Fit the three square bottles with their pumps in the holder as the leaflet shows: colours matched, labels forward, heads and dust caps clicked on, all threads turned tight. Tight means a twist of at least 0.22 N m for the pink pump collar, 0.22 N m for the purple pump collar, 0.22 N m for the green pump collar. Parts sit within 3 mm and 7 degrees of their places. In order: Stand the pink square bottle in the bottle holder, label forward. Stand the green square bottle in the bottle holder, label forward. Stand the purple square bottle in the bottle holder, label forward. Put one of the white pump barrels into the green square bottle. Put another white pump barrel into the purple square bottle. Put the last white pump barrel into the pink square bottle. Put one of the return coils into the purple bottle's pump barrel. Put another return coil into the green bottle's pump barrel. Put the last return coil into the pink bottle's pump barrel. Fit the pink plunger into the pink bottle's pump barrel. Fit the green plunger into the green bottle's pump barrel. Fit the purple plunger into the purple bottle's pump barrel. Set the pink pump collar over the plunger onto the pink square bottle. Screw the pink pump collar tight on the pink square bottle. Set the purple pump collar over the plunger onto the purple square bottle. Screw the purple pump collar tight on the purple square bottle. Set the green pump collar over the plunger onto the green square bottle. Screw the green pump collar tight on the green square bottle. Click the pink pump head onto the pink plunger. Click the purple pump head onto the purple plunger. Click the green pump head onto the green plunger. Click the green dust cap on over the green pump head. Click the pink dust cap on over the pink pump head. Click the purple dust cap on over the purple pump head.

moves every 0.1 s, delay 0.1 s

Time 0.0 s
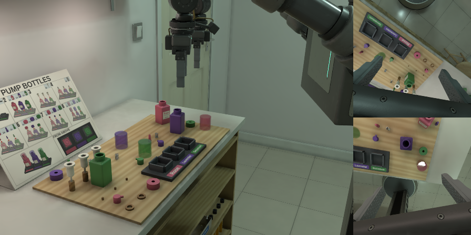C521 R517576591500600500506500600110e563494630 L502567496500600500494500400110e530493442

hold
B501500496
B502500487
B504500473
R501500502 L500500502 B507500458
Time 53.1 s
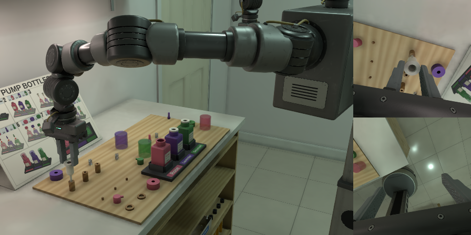C521 R574576648500600500563500578110e634494654 L423622480500600500408500540030e473532452

L502465501
L506459502
L517456507
L531457513e509472484
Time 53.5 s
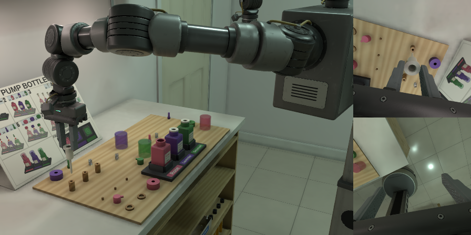C521 R574576648500600500563500578110e634494654 L425607481500600500408500540030e475524449

L547463520e512468481
L559470525e512471483
L566481527e510477488
L567490527e507483494
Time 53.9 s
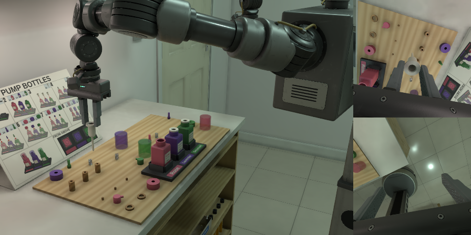C521 R575576648500600500563500578110e634494654 L445595491499600500408499540030e480514443

L568497528e504487501
L567500528e501490508
L566500528
L563500527
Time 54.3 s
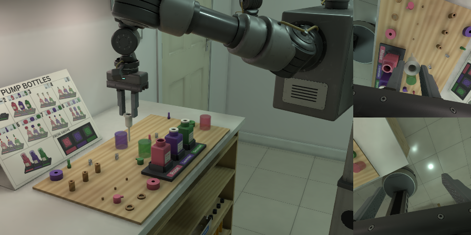C521 R574576648500600500563500578110e634494654 L470594502499600500408499540030e480509445

L553500522
L540501516
L523501510
L511501504
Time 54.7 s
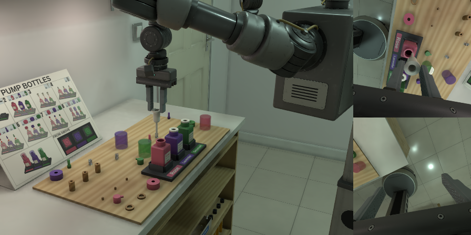C521 R574576648500600500563500578110e634494654 L485594510499600500408499540030e479507452

L503501501
hold
hold
hold
L501506500
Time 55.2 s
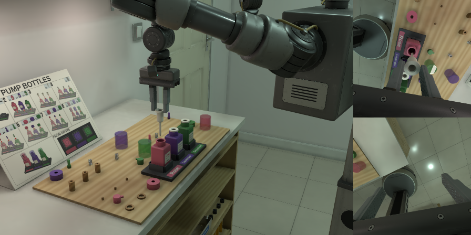C521 R574576648500600500563500578110e634494654 L486594510500600500408500540030e479507453

L501511500
L500515499
L499516500
L500523500e496510506
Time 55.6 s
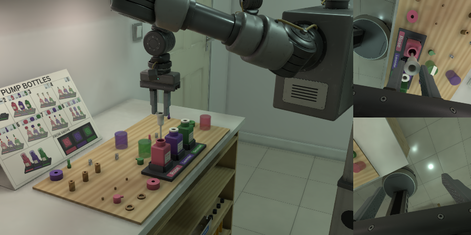C521 R574576648500600500563500578110e634494654 L486598510500600500408500540030e478510454

L500529500
L501533500
L500532500
L500527500
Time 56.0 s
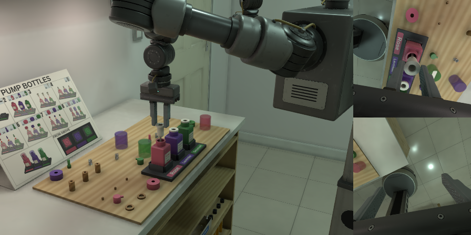C521 R574576648500600500563500578110e634494654 L486609510500600500408500540030e475516457

L500520499
L500514500
L501510500
L501506500
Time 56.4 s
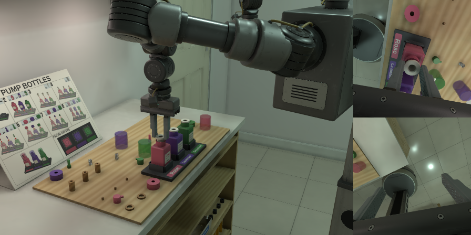C521 R574576648500600500563500578110e634494654 L486617510500600500408500540030e474521458

L500502500
hold
hold
hold
L500500500500500500513
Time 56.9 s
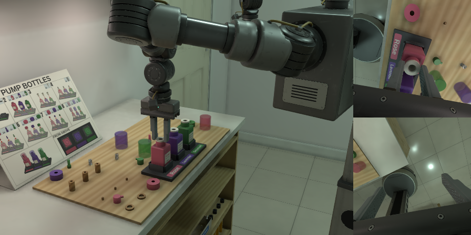C521 R574576648500600500563500578110e634494654 L486618510500600500408500540030e474521458

hold
hold
hold
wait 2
L500492500
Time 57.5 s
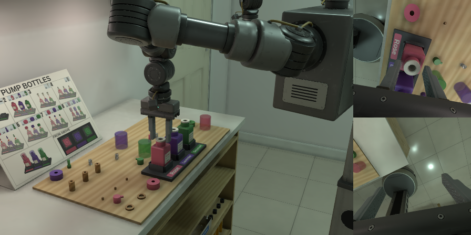C521 R574576648500600500563500578110e634494654 L486618510500600500408500540043e474521458

L498486501500500500483
L490483506
L481487511e502490505
L469494518e500494512
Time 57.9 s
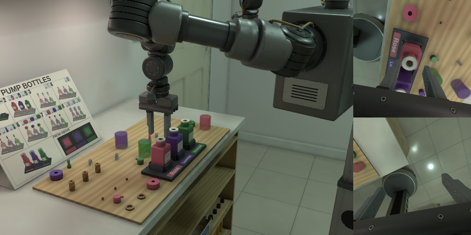C521 R574576648500600500563500578110e634494654 L483613512500600500408500540043e475518458

L460503522e498501517
L456515524e496510523
L455525525e496515529
L455535525e495525533
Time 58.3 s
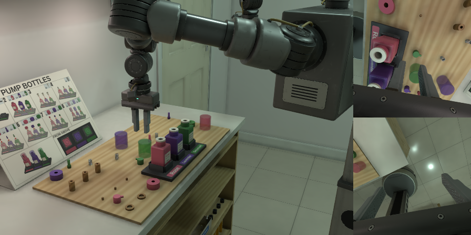C521 R574576648500600500563500578110e634494654 L466617520501600500408501540026e473520466

L456540525e495535532
L460541522e497535531
L465537519
L477527512
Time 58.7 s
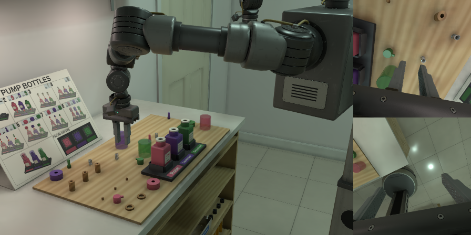C521 R574576648500600500563500578110e634494654 L450632528501600500408501540026e472533479

L489517506
L497508502
hold
L500501500
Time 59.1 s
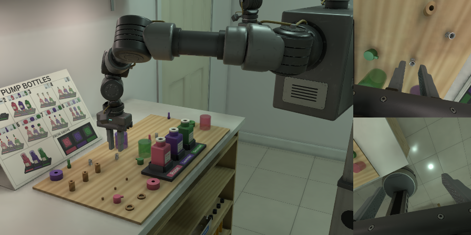C521 R574576648500600500563500578110e634494654 L447637530500600500408500540026e472536483

hold
hold
hold
L500504500
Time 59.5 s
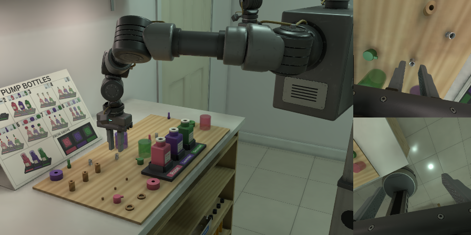C521 R574576648500600500563500578110e634494654 L447637530500600500408500540026e472536483

L500508500
L500511501
L500511501
L500509500
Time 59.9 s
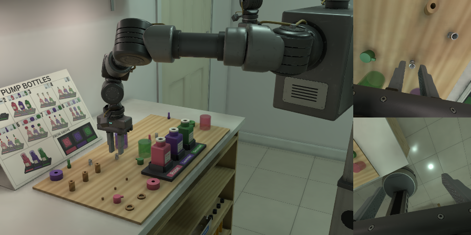C521 R574576648500600500563500578110e634494654 L447640530500600500408500540026e472539484

L500506500
L500503500
hold
hold
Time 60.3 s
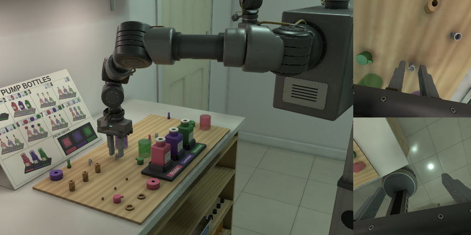C521 R574576648500600500563500578110e634494654 L447642530500600500408500540026e472540484

L500500500500500500474
hold
hold
hold
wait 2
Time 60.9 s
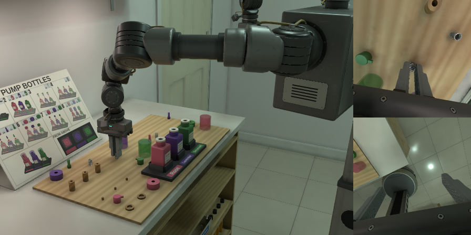C521 R574576648500600500563500578110e634494654 L447642530500600500408500540011e472540484

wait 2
L501498500
L501495499
L501490499
L502485499
L510479500
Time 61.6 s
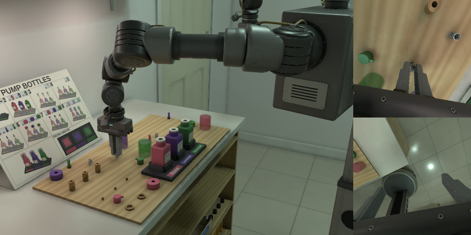C521 R574576648500600500563500578110e634494654 L448640530500600500408500540010e472538483

L519474499
L533469499e500475486
L543465498e501473486
L555463498
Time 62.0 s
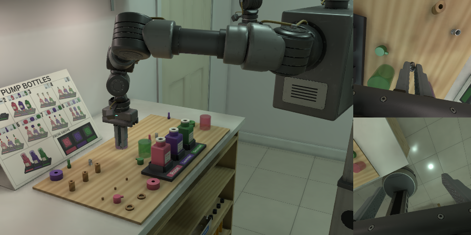C521 R574576648500600500563500578110e634494654 L456630530500600500408500540010e472529478

L562464498
L565467497
L562471497
L554476498
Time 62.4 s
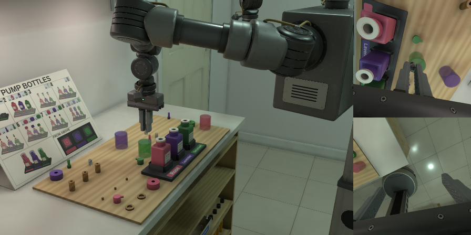C521 R574576648500600500563500578110e634494654 L479616530499600500408499540010e473521475

L544481499
L530487499e504487509
L520492499
hold
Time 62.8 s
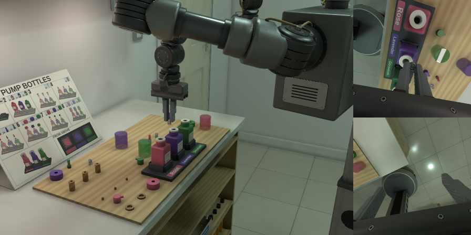C521 R574576648500600500563500578110e634494654 L495609530500600500408500540010e474516478

L504499499
hold
L500500500
hold
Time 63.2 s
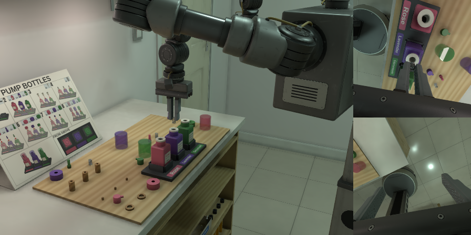C521 R574576648500600500563500578110e634494654 L496609530500600500408500540010e475516478

L500503500
L500509500
L500511500
L500509500
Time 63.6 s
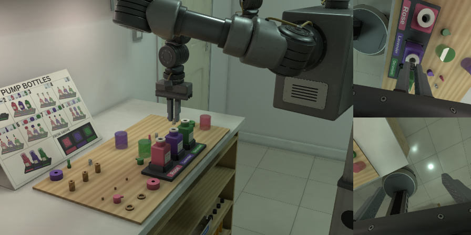C521 R574576648500600500563500578110e634494654 L496611530500600500408500540010e474518479

L500507500
L500507500
L500507500
L500507500
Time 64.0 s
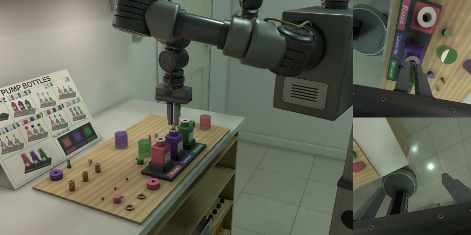C521 R574576648500600500563500578110e634494654 L496614530500600500408500540010e474520480

L500507500
L500507500
L500505500
hold
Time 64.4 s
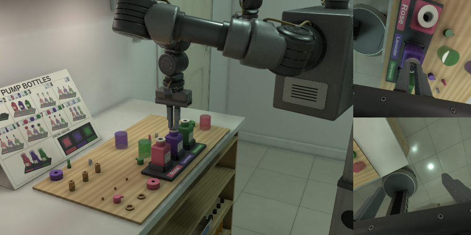C521 R574576648500600500563500578110e634494654 L496617530500600500408500540010e473522480

hold
hold
L500500500500500500510
L500500500500500500507
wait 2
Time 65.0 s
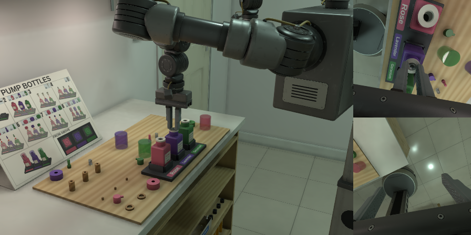C521 R574576648500600500563500578110e634494654 L496617530500600500408500540017e473522480

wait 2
L500493501
L499487504500500500508
L496485513
L493490521
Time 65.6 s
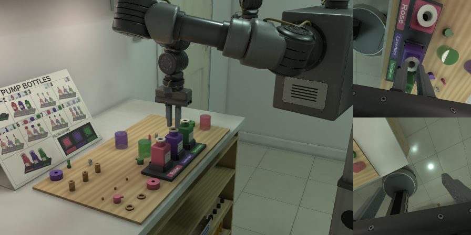C521 R574576648500600500563500578110e634494654 L496614531500600500408500540017e474520481

L489501533
L485512543e506506535
L482524552e509515546
L480531557e512522551
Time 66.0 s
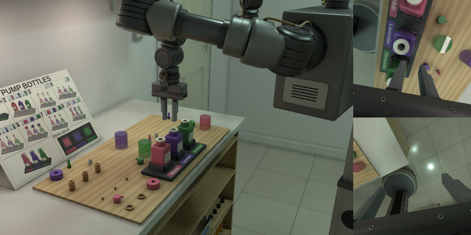C521 R574576648500600500563500578110e634494654 L491615544501600500408501540025e476522494

L480538557e514528551
L481538555
L484535546
L487530537
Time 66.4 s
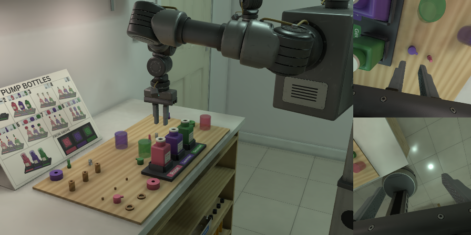C521 R574576648500600500563500578110e634494654 L482629566501600499408501540025e481533513

L491521525
L494514516
L497506508
hold
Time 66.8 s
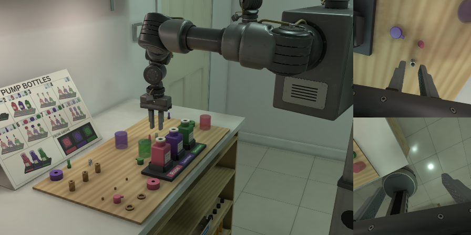C521 R574576648500600500563500578110e634494654 L479636575501600499408501540025e485539521

hold
hold
L501505499
L501509499
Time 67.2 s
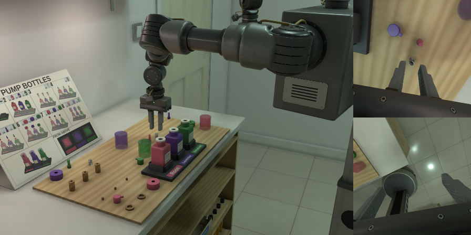C521 R574576648500600500563500578110e634494654 L479637575500600500408500540025e485539521

L501512499
L500511500
L501510500
L501507500
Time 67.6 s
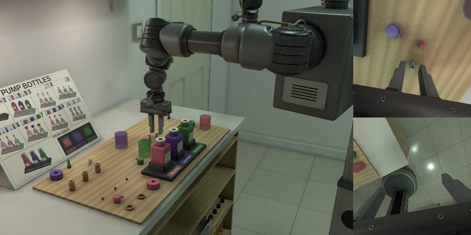C521 R574576648500600500563500578110e634494654 L479641575500600500408500540025e486542522

hold
hold
hold
L500500500500500500474
hold
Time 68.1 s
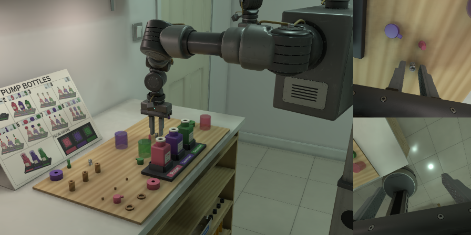C521 R574576648500600500563500578110e634494654 L479642575500600500408500540025e486543522

hold
hold
hold
hold
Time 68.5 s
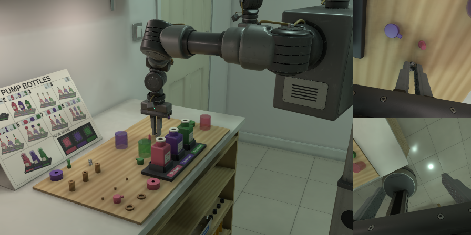C521 R574576648500600500563500578110e634494654 L479642575500600500408500540011e486543522

hold
hold
hold
L499500499
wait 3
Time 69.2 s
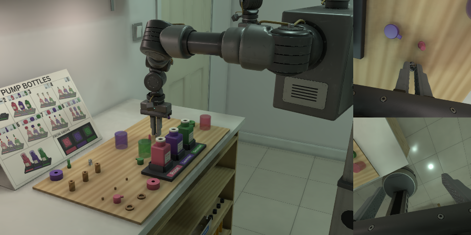C521 R574576648500600500563500578110e634494654 L479642575500600500408500540011e486543522

L500497499
L501493499
L501487499
L503480498
L511472489e491476486
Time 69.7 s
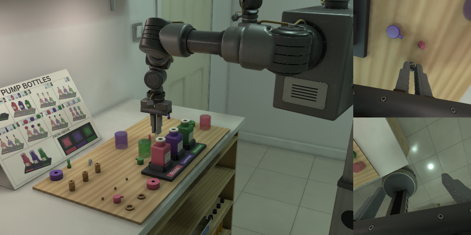C521 R574576648500600500563500578110e634494654 L479638575500600500408500540011e485540520

L521466479e488471478
L529461471e487469473
L532459468e489471473
L533459467e492470475
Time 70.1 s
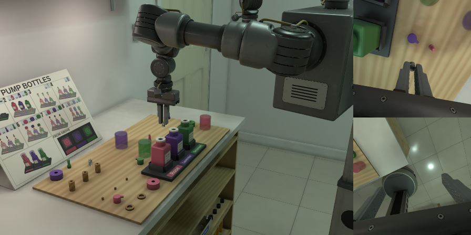C521 R574576648500600500563500578110e634494654 L489623566499600500408499540011e481528511

L533463467
L534469467
L531476469e501473486
L523485477e503474491
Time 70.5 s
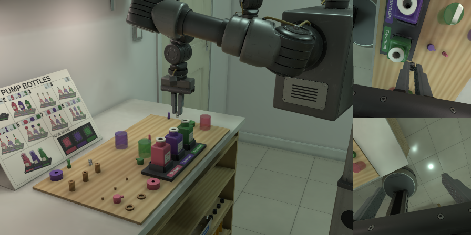C521 R574576648500600500563500578110e634494654 L502611554499600500408499540011e479518502

L514491486e503483496
L506497494
hold
L499500500
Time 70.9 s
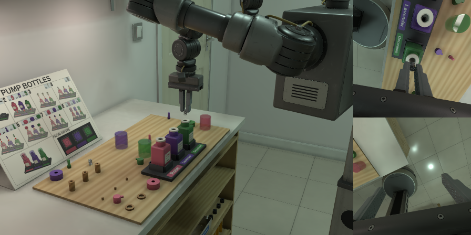C521 R574576648500600500563500578110e634494654 L506609550500600500408500540011e480514501

hold
hold
hold
hold
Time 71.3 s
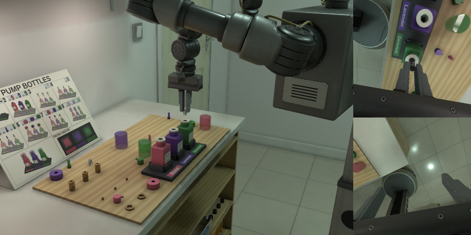C521 R574576648500600500563500578110e634494654 L506609550500600500408500540011e480514501

L501500501
hold
hold
hold
L500505500
